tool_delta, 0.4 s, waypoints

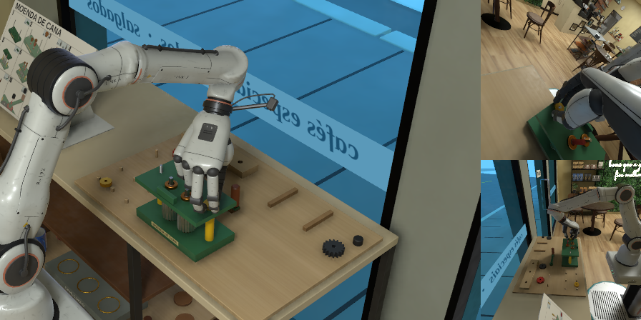R -13 1025 1323, 1 100 -1, -32 0 -95, 18, tips 23 47 176, 35 84 178, 8 89 178, -15 61 79, -31 60 72. Base. Camera 1176, 3 57 82, 100 -5 0

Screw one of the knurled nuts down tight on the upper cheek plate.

R500500501500500508485t506529489i496486495m500485494r500500499l501499500 B500500500
